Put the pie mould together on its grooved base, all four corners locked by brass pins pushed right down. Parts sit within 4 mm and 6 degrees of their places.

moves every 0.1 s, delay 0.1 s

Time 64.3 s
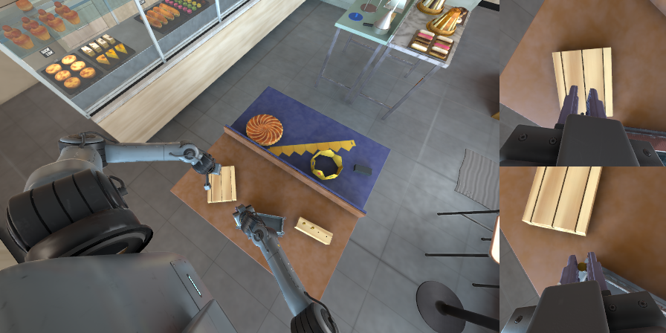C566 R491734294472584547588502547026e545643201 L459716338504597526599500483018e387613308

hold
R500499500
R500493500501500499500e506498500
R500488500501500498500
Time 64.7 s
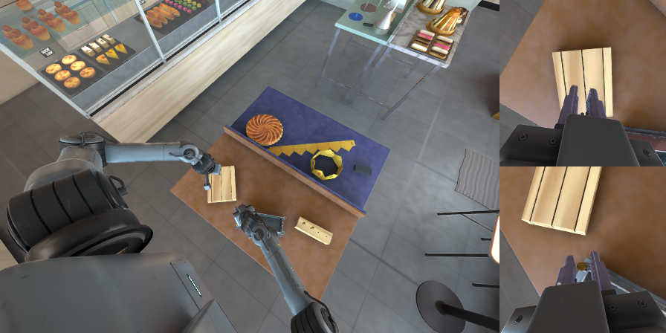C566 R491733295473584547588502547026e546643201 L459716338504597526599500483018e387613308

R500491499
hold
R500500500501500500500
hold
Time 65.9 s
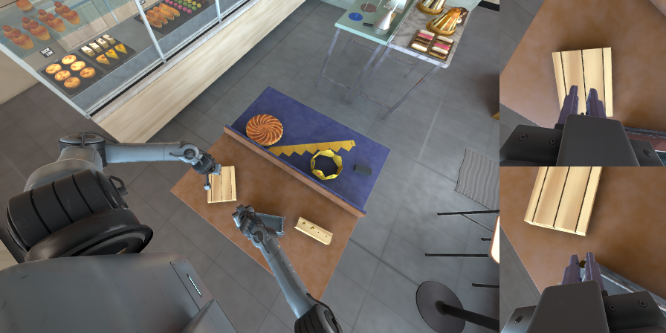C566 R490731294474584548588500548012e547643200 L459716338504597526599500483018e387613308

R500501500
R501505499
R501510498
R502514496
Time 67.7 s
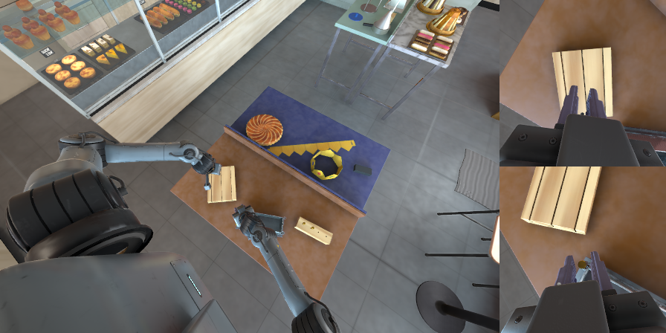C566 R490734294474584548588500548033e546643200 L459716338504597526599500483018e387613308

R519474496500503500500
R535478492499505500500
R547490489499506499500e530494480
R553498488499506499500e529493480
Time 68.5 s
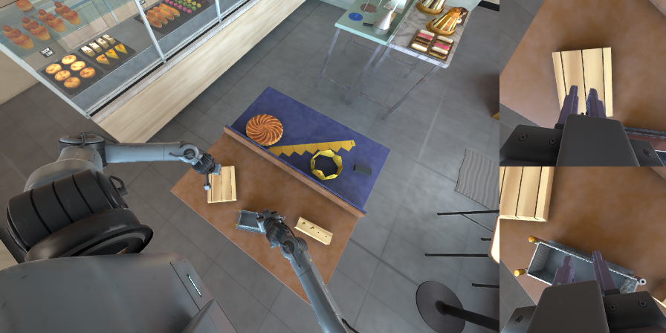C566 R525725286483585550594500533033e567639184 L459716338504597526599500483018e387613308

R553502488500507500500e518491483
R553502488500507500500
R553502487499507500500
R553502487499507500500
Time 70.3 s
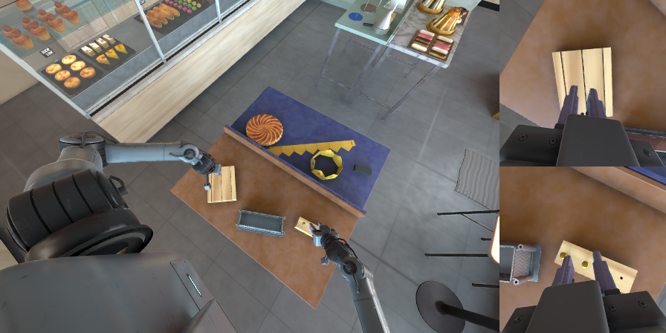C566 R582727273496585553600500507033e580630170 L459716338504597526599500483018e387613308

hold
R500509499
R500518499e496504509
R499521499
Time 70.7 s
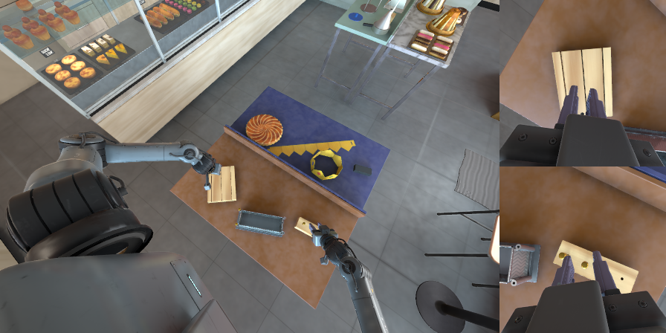C566 R582730272496585553600500507033e580631171 L459716338504597526599500483018e387613308

R501518500500500500500
R500511500
R500504500
hold
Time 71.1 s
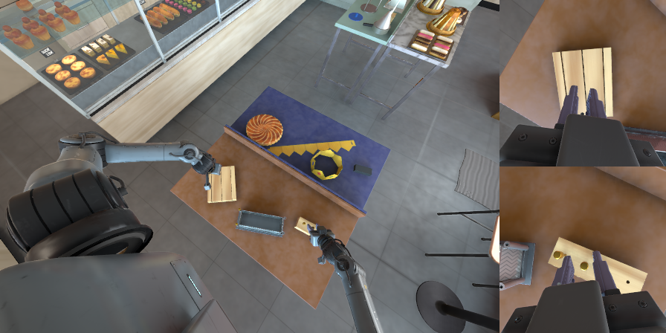C566 R582736273496585552600500507033e577633175 L459716338504597526599500483018e387613308

R500500500500500500476
hold
hold
hold
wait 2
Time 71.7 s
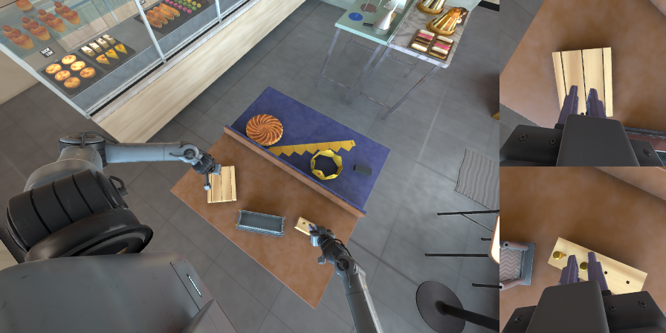C566 R582736273496585552600500507013e577633175 L459716338504597526599500483018e387613308

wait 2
R500497500500500500496
R500485500
R500472500
R500464499
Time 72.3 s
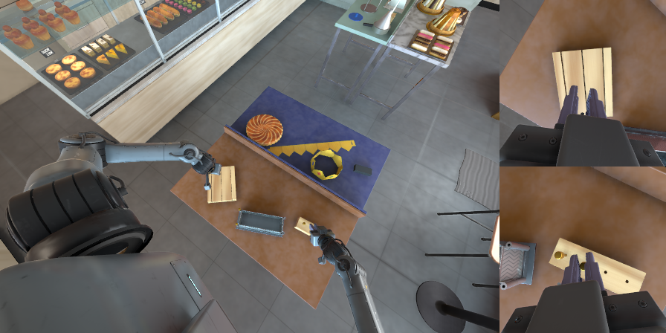C566 R582732273497585552600500507012e580631172 L459716338504597526599500483018e387613308

R497461499
R484462498499500500500
R471465497499501500500e507493486
R458477494499502500500e500499489
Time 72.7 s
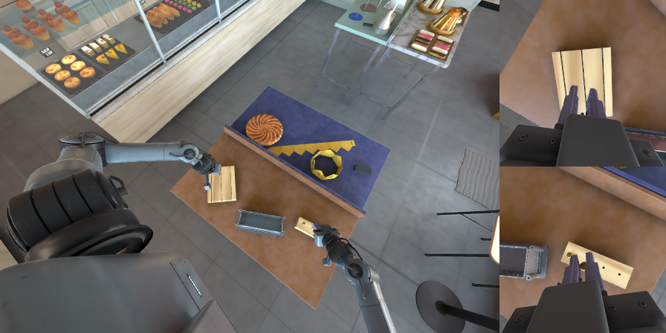C566 R578715272497585552600500507012e584627164 L459716338505597526599500483018e387613308

R452490492499502500500e493506492
R448499492499502499500
R450504493498502499500
R459511494
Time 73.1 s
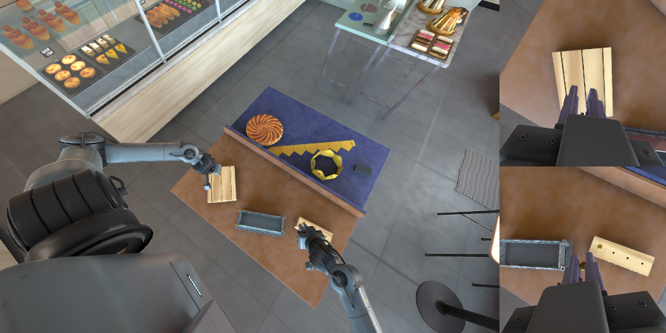C566 R559711269499586550600499504012e581629162 L459716338504597526599500483018e387613308

R471515496499501500500
R485511498
hold
hold
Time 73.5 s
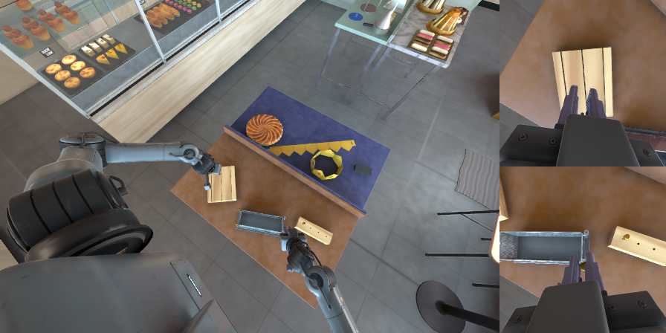C566 R546715267500587549600499502012e576634163 L459716338504597526599500483018e387613308

hold
hold
hold
R500504499501500500500
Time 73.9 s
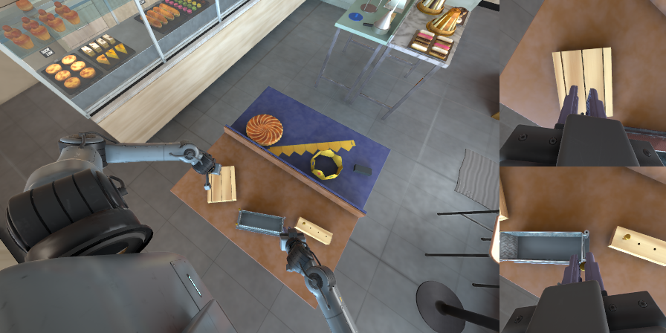C566 R546715267500587549600499502012e576634162 L459716338504597526599500483018e387613308

R500509499
R499510499
R499509500
R499510499
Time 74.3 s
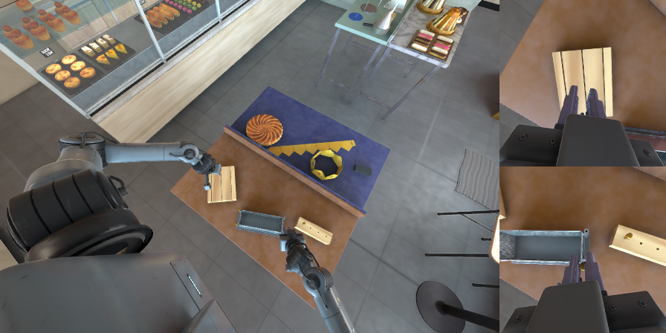C566 R546719267500587550600499502012e575635162 L459716338504597526599500483018e387613308

R499512498
R498515499
R497520499e496504506
R498522499e496504507
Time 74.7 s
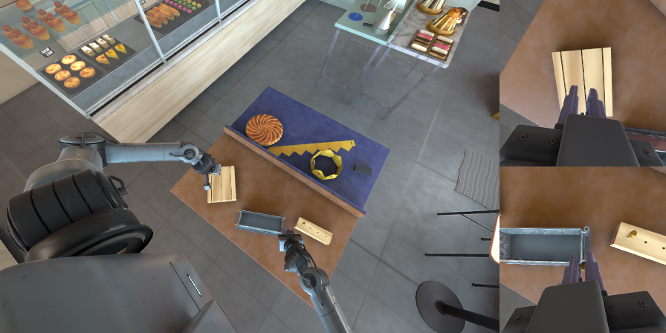C566 R545725266500587550600498502012e573636164 L459716338504597526599500483018e387613308

R499522499e494505506
R499522498e493505506
R499522497
R499514498
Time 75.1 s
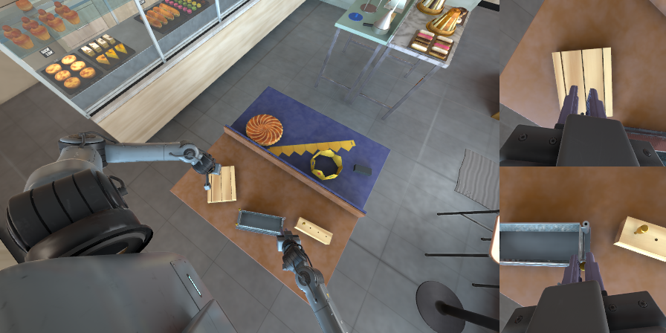C566 R545734266500587550600499502012e570638166 L459716338504597526599500483018e387613308

hold
hold
R499503499
R499500500499500500514
hold
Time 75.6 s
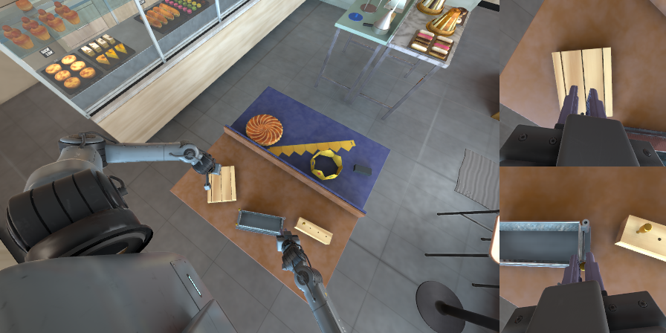C566 R545734266500587550600498502012e570638167 L459716338504597526599500483018e387613308

hold
R500500500
hold
hold
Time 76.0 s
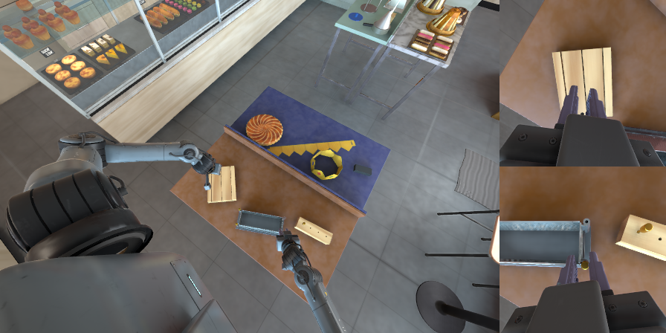C566 R545734266500587550600499502026e570638167 L459716338504597526599500483018e387613308

R501498501
R506486502500502500500
R513475505501503500506
R526480510501505500500
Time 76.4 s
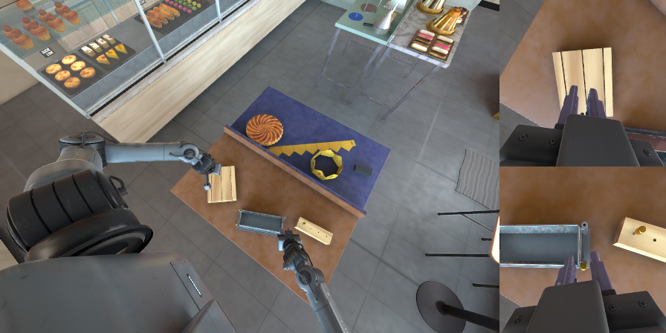C566 R548728267501586550600499500032e572637165 L459716338504597526599500483018e387613308

R538490515502508500500
R543498517502509501500e506495510
R542502516502509501500e505496513
R537503515502508500500
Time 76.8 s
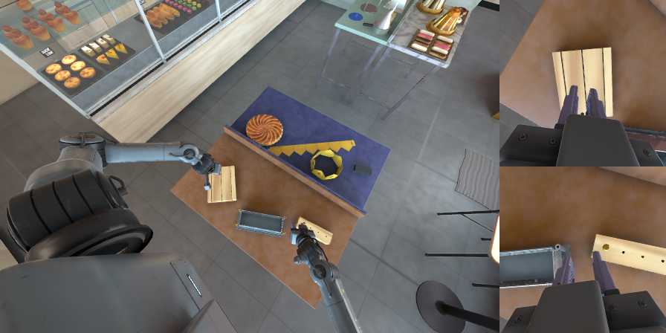C566 R565726274507585552599500487032e575635169 L459716338504597526599500483018e387613308

R527503511502506500500
R515501506501503500500
hold
hold
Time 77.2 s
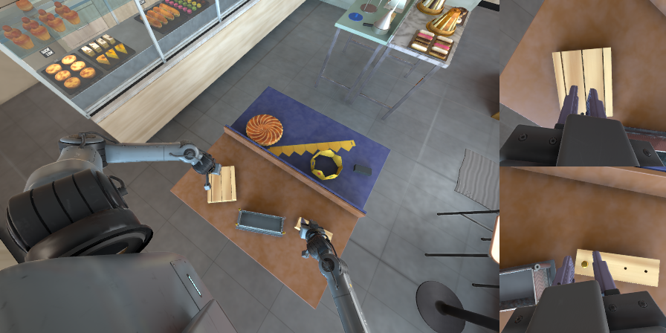C566 R573727277510584553598500481032e575635171 L459716338504597526599500483018e387613308

hold
R499509500
R499518500
R498521500
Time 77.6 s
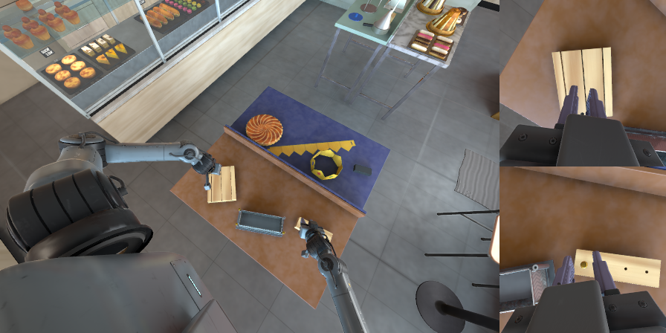C566 R573731278510584553598500482032e573636173 L459716338504597526599500483018e387613308

R500519499
R500511499
hold
R500500500
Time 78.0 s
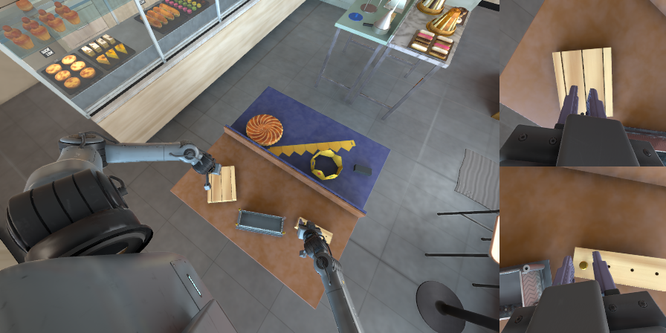C566 R573736277510584553598500482032e571638175 L459716338504597526599500483018e387613308

R500500500500501500477
hold
R500500500500500500500
hold
hold
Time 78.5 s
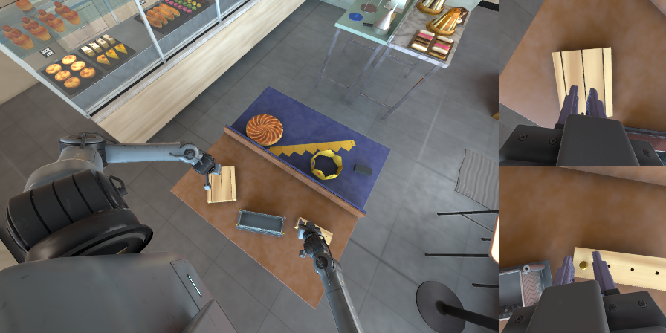C566 R573736277510584553598500481032e571638175 L459716338504597526599500483018e387613308

hold
hold
hold
R500498500500500500496
R500486500
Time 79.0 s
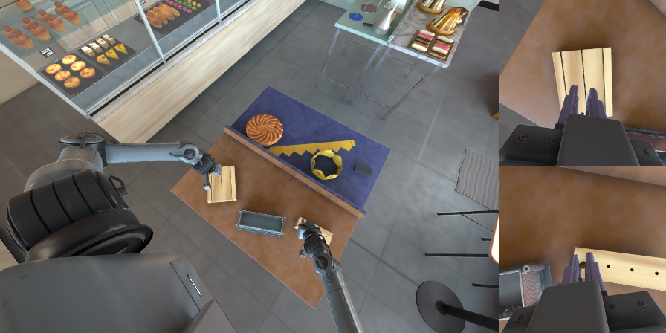C566 R573736277510584553598500481012e571638175 L459716338504597526599500483018e387613308

R500472500
R500464500e515489487
R497461502500499500500e515489489
R486460505500496501500e511491494
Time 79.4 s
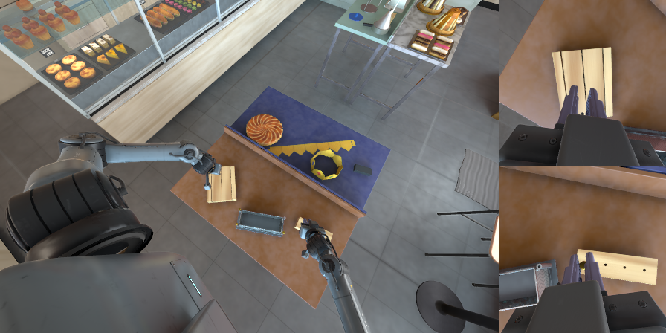C566 R572721278510584553598500481012e577634169 L459716338504597526599500483018e387613308

R473463509499493502500
R461477512498490502500
R453493515498488502500
R459508512498489502500
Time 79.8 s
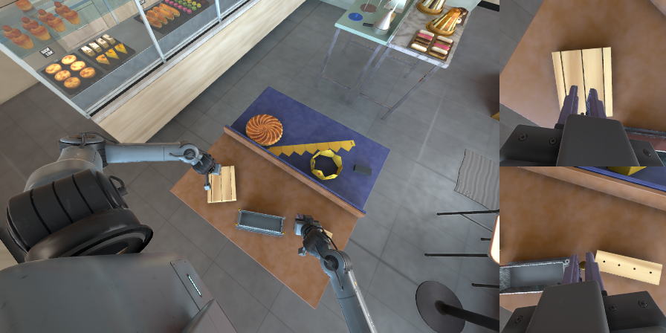C566 R556711282500586552600502496012e576634173 L459716338504597526599500483018e387613308

R472516509499492501500
R486512504
hold
hold
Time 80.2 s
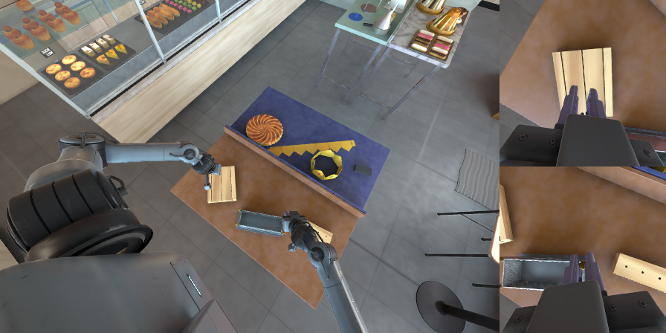C566 R548716284496586551600503503012e573636177 L459716338504597526599500483018e387613308

R501500500
R500501500
R500505500
R500508500
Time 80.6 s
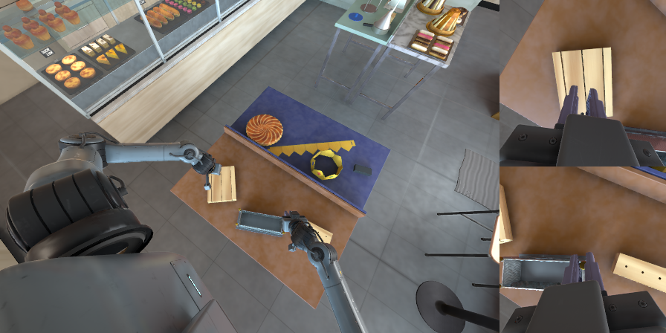C566 R549716284496586551600503503012e573636177 L459716338504597526599500483018e387613308

R500509501
R500509500
R500510499
R500512498
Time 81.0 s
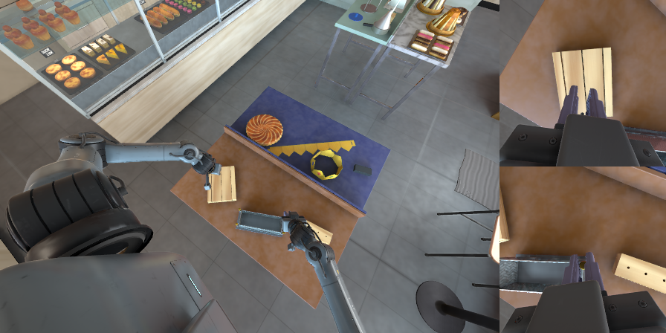C566 R549720285496586551600503503012e572637178 L459716338504597526599500483018e387613308

R499517498e498502504
R498522497
R498524497
R498524498
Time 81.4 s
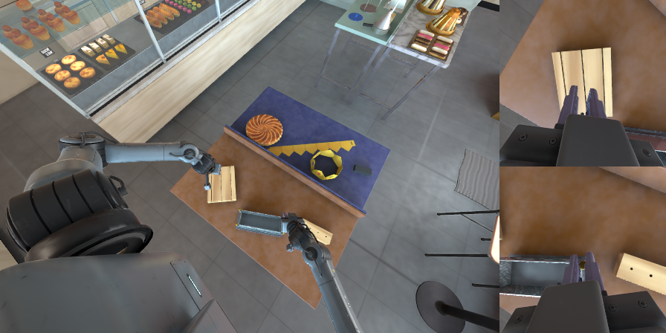C566 R549727284496586551600503502012e570638180 L459716338504597526599500483018e387613308

R498524497
R499523496
R499516497
hold
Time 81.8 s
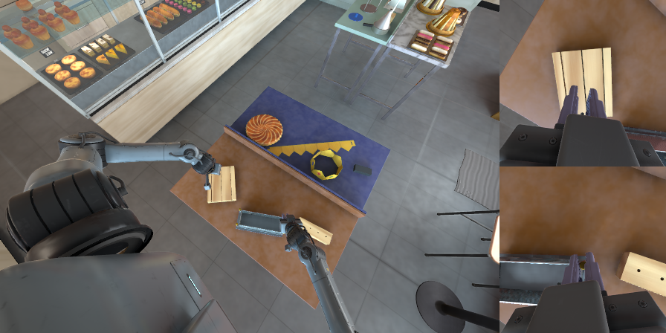C566 R549734284496586552600503502012e567639182 L459716338504597526599500483018e387613308

hold
hold
R498503498
R498501499499500500515
R499501500
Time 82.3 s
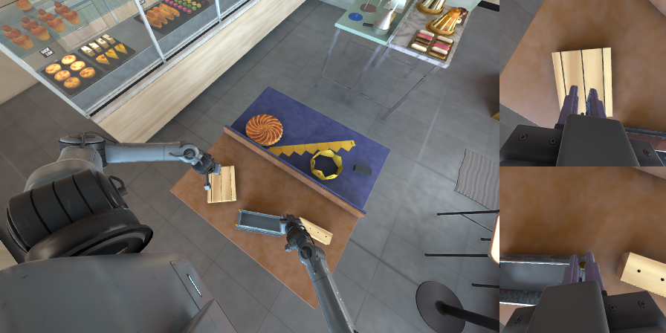C566 R548734284496586551600503502012e567639182 L459716338504597526599500483018e387613308

hold
hold
hold
R500499500
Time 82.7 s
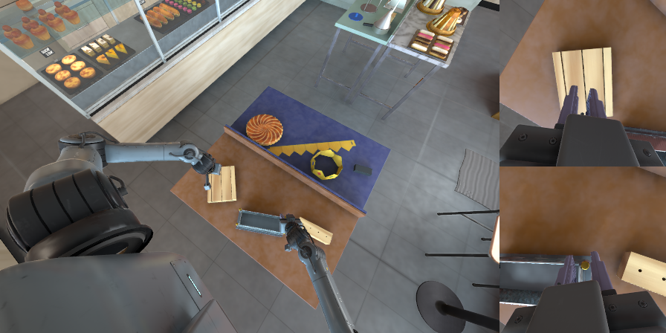C566 R548734284496586551600503502027e567639182 L459716338504597526599500483018e387613308

R500496500
R500483496
R501469491500500500533
R502464480e520489474
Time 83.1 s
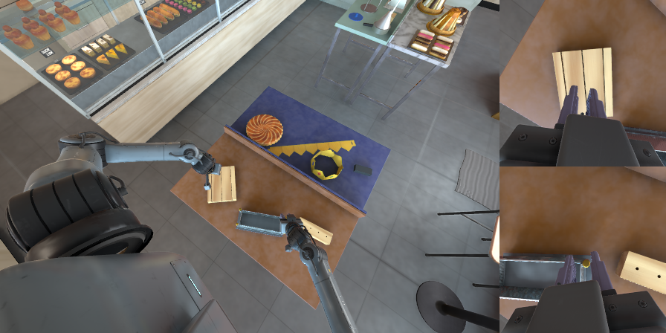C566 R548729283496586551600503502027e568639180 L459716338504597526599500483018e387613308

R503465472
R502471470
R501478475
R500488485
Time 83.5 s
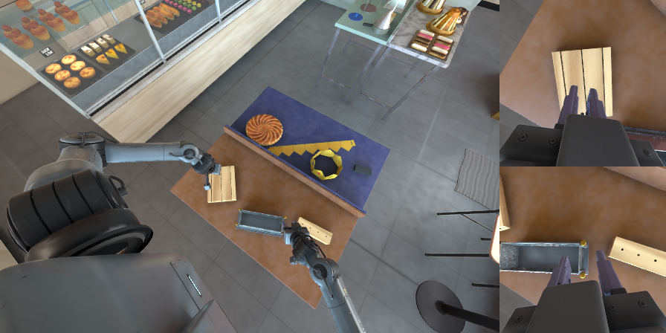C566 R549714271496586551600503502057e577633164 L459716338504597525599500483018e387613308

hold
hold
hold
hold
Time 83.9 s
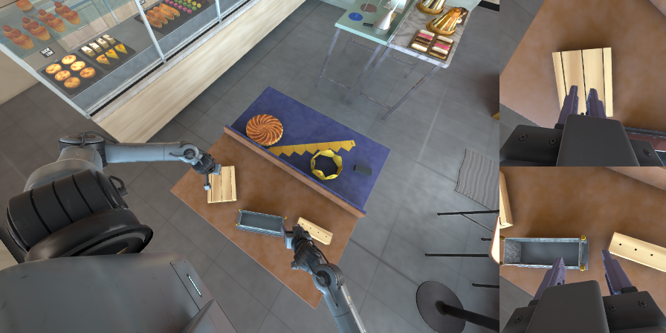C566 R549713269496586551600503502060e578632163 L459716338504597526599500483018e387613308

hold
hold
hold
hold
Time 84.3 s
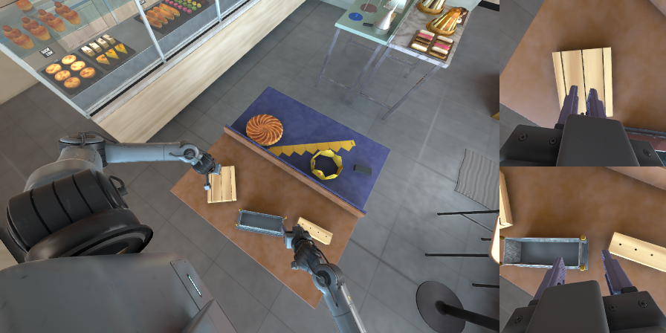C566 R549713269496586551600503502060e578632163 L459716338504597526599500483018e387613308

hold
hold
hold
hold
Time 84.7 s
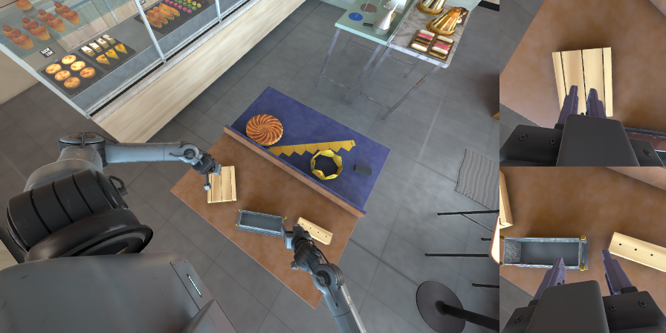C566 R549713269496586551600503502060e578632163 L459716338504597526599500483018e387613308

done
